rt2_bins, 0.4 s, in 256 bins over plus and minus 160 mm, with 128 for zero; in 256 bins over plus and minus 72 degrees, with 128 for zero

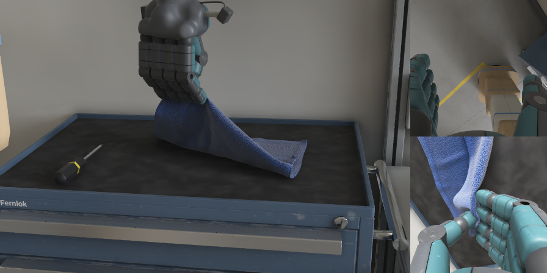R 341 -615 140, 4 -8 -100, -39 92 -9, 0, tips 0 -17 180, 43 6 183, 14 6 183, -14 6 183, -43 6 183. L 652 241 98, 0 0 -100, 0 -100 0, 156, tips 0 97 180, 43 -93 183, 14 -93 183, -14 -93 183, -43 -93 183. Camera -586 -41 407, 79 -53 -32, -56 -82 -3

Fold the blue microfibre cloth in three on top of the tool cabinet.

0 136 89 147 128 128 109 255 128 128 128 128 128 128 128 128 128 128 128 128 128 128 128 128 128 128 128 128 128 0 128 128 128 128 128 128 128 128 128 128 128 128 128 128 128
